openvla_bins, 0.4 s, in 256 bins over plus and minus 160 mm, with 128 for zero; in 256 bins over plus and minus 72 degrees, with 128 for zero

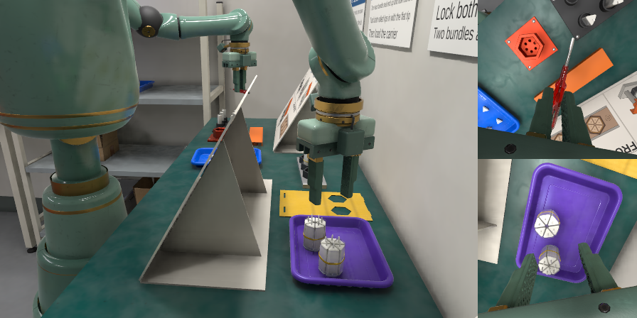R 149 54 577, 1 94 34, 92 -14 36, 50. L 3 -244 1239, 1 94 33, 83 -19 53, 12. Base. Camera 360, -1 -94 -33

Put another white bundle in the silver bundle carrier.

125 159 104 128 129 128 117 128 128 128 128 128 128 0 128 128 128
